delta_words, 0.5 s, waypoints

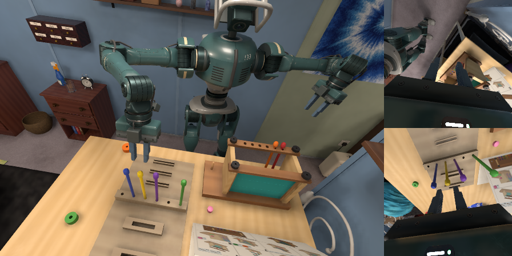R -117 438 321, -3 96 -26, 99 -1 -13, 27. L 561 424 605, -20 98 -4, 22 1 -97, 39. Base. Camera 719, 6 69 72, 100 -9 0

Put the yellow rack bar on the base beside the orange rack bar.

R left 1 down 12 near 3 tipaway 0 open 7 L right 0 tipaway 0 B500500500
